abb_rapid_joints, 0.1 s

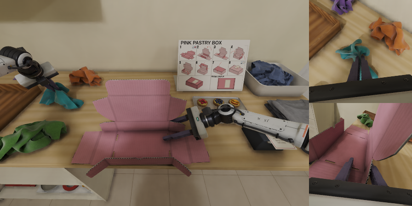R joints 63 45 -88 84 -39 45 -100, 477 -45 23, -1 88 -47, 99 9 14, 50. L joints 87 50 -91 54 -108 59 -125, 687 528 105, 48 24 -84, 67 -72 17, 6. Torso joints 371. Base. Camera 151 1 506, 73 1 -68, 1 -100 0
T_ROB_R: MoveAbsJ [62.7,44.8,-88.4,83.5,-38.5,45.5,-99.5], vmax, fine, tool0;
T_ROB_R: g_MoveTo 49.9;
T_ROB_L: MoveAbsJ [86.7,50.1,-91.0,54.0,-108.4,58.6,-124.6], vmax, fine, tool0;
T_ROB_L: g_MoveTo 5.8;
Set_torso [371.5];
Set_base [0.0,0.0,0.0];

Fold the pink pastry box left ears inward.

T_ROB_R: MoveAbsJ [62.4,44.4,-89.9,83.6,-40.5,44.2,-99.4], vmax, fine, tool0;
T_ROB_R: g_MoveTo 50.0;
T_ROB_L: MoveAbsJ [83.4,47.4,-90.6,47.6,-107.3,54.4,-127.5], vmax, fine, tool0;
T_ROB_L: g_MoveTo 20.8;
Set_torso [370.5];
